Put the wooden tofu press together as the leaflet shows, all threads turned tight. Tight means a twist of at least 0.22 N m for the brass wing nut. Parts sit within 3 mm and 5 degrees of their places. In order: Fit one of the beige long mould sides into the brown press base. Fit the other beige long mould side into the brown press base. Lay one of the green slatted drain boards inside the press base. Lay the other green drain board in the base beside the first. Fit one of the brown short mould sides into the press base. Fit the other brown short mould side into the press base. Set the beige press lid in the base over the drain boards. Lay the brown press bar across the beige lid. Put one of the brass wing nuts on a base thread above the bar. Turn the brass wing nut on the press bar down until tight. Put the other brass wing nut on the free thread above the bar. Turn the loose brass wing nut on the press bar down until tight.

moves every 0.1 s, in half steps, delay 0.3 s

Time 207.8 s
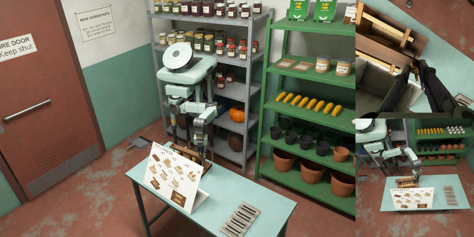C532 R514786591500600500598500481026e541749673

hold
hold
R500500500500456500524
R500500500500412500500
R500500500500392500500
R500500500500390500500
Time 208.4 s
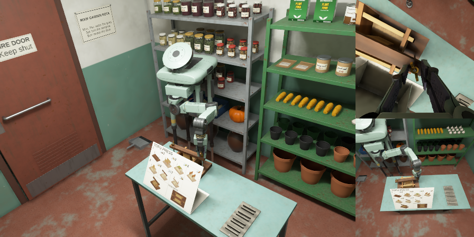C532 R514786591500600500598500481030e541749673

R500498500500390500500
R500500500500392500500
R502500499500392500500
R500500500500392500500e497480506
R500500500500390500500
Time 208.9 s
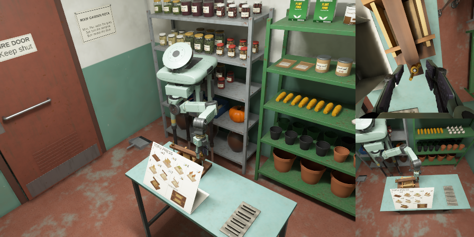C532 R514785591500600500576500565054e541746674

R500500500500390500500
R500500500500392500500
R500500500500392500500
R500498500500388500500
R500498500500388500500
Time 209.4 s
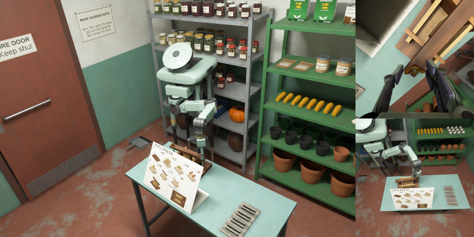C532 R514786591500600500487500599054e540742675

R500500500500390500500
R500500500500392500500
R500500500500392500500e499494503
R500500500500392500500e502502499
R500500500500392500500
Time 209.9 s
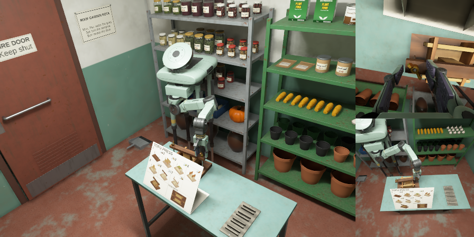C532 R514785591500600500409500542054e539737677

R500500500500390500500
R500500500500390500500e502504499
R500500500500392500500
R500502500501390502500e500500500
R500498500500392500500e502504499
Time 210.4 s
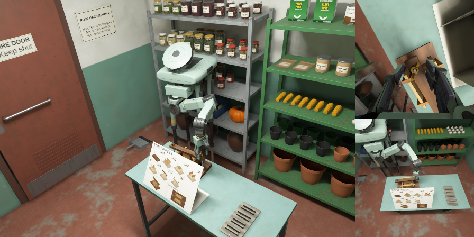C532 R514785591500600500415500447054e538735677

R501500502502390499500
R500500500502390499500e497498499
R500500500500392500500e502506499
R500500500500392500500
R500500500500392500500e498496501
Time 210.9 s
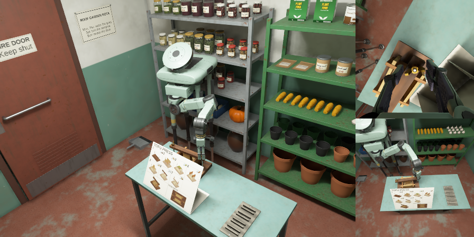C532 R514786591500600500498500400054e539736677

R497498499500396500500e501506497
R498502501500432500500
hold
R502500499500496500500
R500498500500500500460
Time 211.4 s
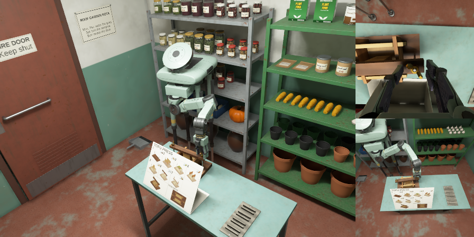C532 R514785591500600500582500442054e539736677

R500500500500500500460
R500500500500500500460
R500500500500500500460
R500500500500500500460
hold
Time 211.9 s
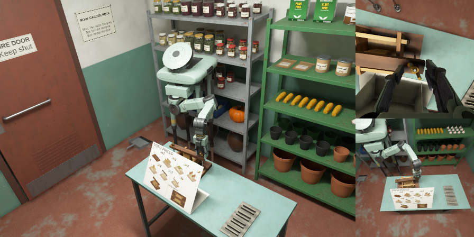C532 R514785591500600500587500451048e539737677

hold
hold
hold
hold
hold
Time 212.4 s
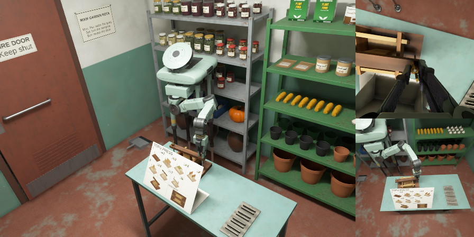C532 R514786591500600500587500452017e539737677

hold
R502500499500546500500
R502500499500594500500
R502500499500616500500
R500500500498616501500
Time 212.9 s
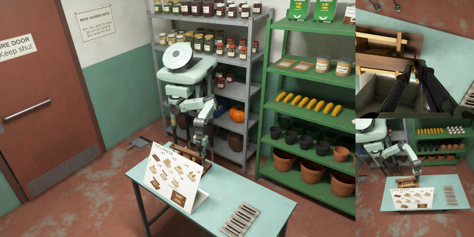C532 R514786591500600500587500452017e539737677

R500500500498618501500
R500500500500614500500
R500500500500614500500
R500500500498614501500
R500500500498616501500
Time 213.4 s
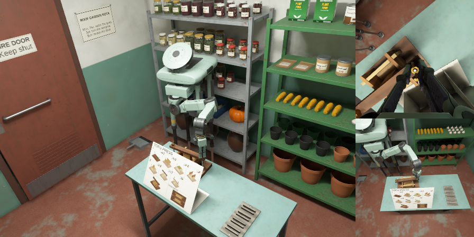C532 R514786591500600500522500402017e540741676

R500500500500614500500
R500500500500614500500e503522494
R500500500498618501500
R500500500501616502500e500502500
R500500500501616502500e497488504
